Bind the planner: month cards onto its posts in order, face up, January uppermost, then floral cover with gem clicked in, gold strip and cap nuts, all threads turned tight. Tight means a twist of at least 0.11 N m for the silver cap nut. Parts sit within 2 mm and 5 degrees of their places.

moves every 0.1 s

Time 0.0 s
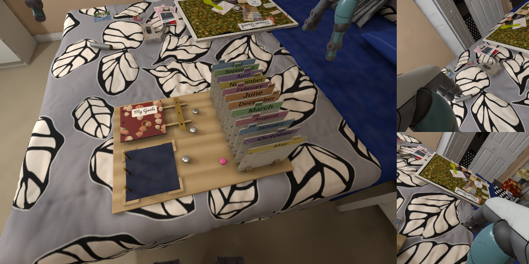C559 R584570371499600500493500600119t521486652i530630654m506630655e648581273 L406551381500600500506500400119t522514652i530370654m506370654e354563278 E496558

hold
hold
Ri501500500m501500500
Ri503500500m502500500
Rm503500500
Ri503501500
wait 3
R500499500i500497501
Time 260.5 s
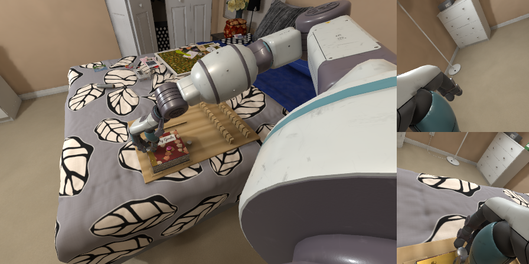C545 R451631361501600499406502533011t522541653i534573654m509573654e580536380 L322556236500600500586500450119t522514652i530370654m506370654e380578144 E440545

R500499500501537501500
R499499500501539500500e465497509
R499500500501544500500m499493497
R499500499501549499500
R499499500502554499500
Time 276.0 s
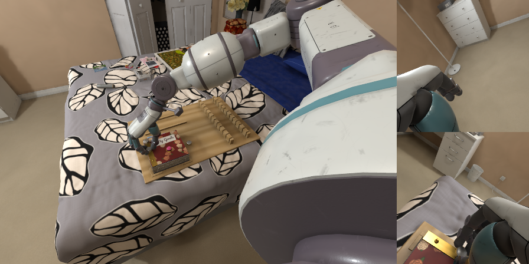C545 R451632362502600500411502454011t522541652i534574654m509572654e573529382 L322556236500600500586500450119t522514652i530370654m506370654e380578144 E440545

R501500500501526501500
R501500500501525501500
R501500500501525501500e513509496
R500500500501526500500
R500500500501526500500
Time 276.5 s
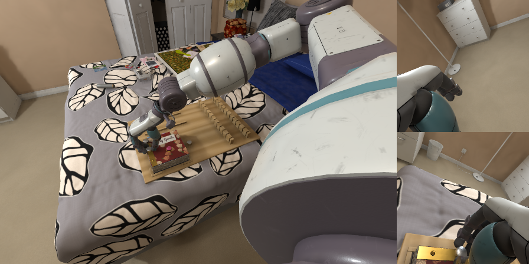C545 R451632361502600499400502502011t522541652i534574654m509572654e579531380 L322556236500600500586500450119t522514652i530370654m506370654e380578144 E440545

R500500500501527500500
R500500500501527501500
R500500500501529500500
R500499500501534500500
R499499500501538500500e471495508 Le500500499
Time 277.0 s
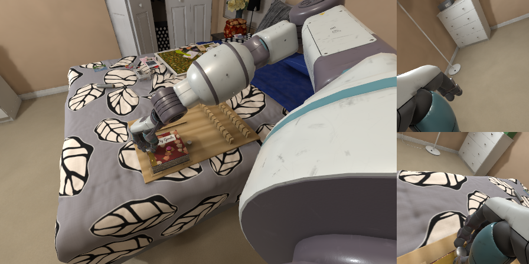C545 R451632361501600499412502547011t522541652i534574654m509571654e576531381 L322556236500600500586500450119t522514652i530370654m506370654e380578144 E440545

R499499499501540500500
R499499499501545500500t502511497i498494498m499497499
R498500499501550500500
R498500500501555499500
R498499500501560498500e420496503
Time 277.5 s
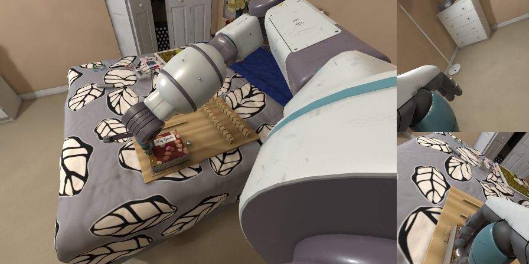C545 R451632361499600498485501599011t522540653i533574654m508571654e549527386 L322556236500600500586500450119t522514652i530370654m506370654e380577144 E440545

R498500500501562498500
R498500500501561498500t502510497i499496499m500498499
R498499500501544498500t501504499i500498500m500499500
R498499500501522498500t501500500i500501500m500500499
Rt501499500m500501500
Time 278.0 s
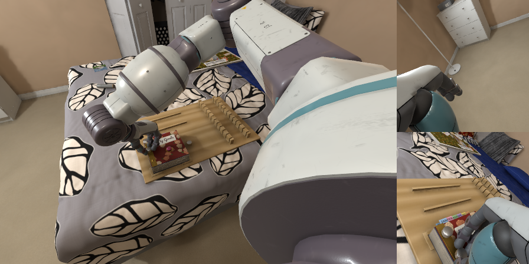C545 R451632361500600500554500584013t521539653i533574654m508572654e525528385 L322556236500600500586500450119t522514652i530370654m506370654e380578144 E440545

Ri500502500
R500500500499500499500t501500500m500501500
Rt501499500i500503500m500502500
Rt501497500i500504500m500504500
Rt501496500m500504500
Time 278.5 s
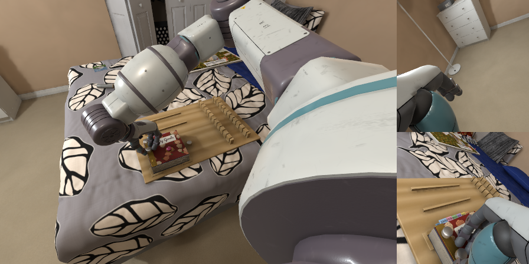C545 R451632361501600500555500583020t522536653i533578654m508575654e524528385 L322556236500600500586500450119t522514652i530370654m506370654e380578144 E440545

Rt500498500
R500500500500494500500t499500500i500501500m500504500
R500500500499473500500i500501500e519497502
R500500500499451500500i500501500m501503500
R502500500499440500500i500501500e560498504
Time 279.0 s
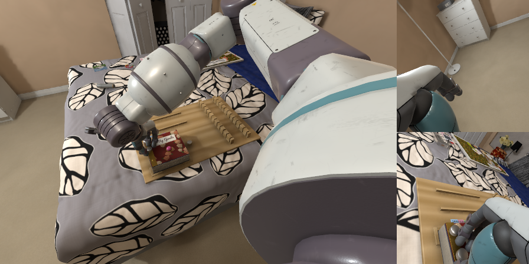C545 R451631361502600499513500599024t521535653i533580654m509580654e531526385 L322556236500600500586500450119t522514652i530370654m506370654e380577144 E440545

R502499500499438501500
R502500500499441501500
R502500500499445502500
R501500501499450502500
R501501501498456501500m500501501
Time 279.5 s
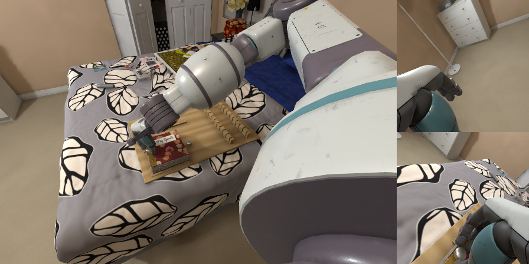C545 R451631361502600501426501567024t521535653i533580654m509579653e565529384 L322556236500600500586500450119t522514652i530370654m506370654e380578144 E440545

R500501501498459501500e545514489
R500502501498463501500m500503501
R501501502498468501500
R500500501498472501500
R500500501498473501500m500499500
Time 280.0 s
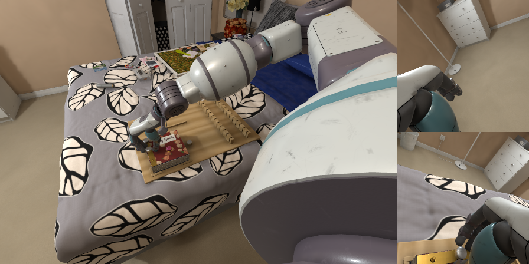C545 R451631361502600500401501514025t521535653i533580654m509582655e579532380 L322555236500600500586500450119t522514652i530370654m506370654e380577144 E440545

R500500501499473500500m500499500
R500500501499474500500
R499500500499475500500
R499500501498476500500
R499500501499476500500e488498504
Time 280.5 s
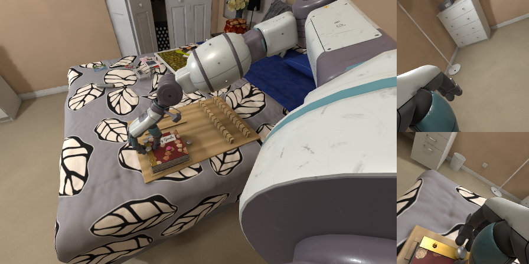C545 R451631362501600500405501469025t521535653i533580654m509581654e576528381 L322556236500600500586500450119t522514652i530370654m506370654e380577144 E440545

R499500501499475500500
R500501500499472500500e483504505
R500501500499468500500
R500500500499466500500
R498499500499463499500
